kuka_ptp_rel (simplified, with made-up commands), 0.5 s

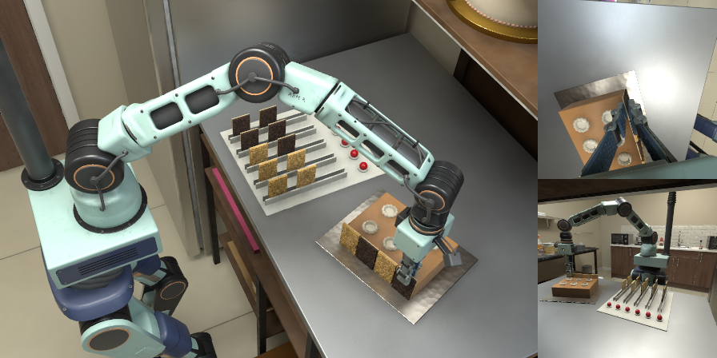R joints 16 55 -37 70 34 66 17, 530 -363 89, 1 1 -100, -95 -31 -1, 7. Torso joints 387. Base. Camera 6 -821 1140, 27 58 -77, 91 -42 1

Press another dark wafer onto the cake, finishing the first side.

PTP_REL {A1 0.26, A2 -0.48, A3 0.22, A4 0.80, A5 0.14, A6 -0.47, A7 -0.97}
GRIP(17.3)
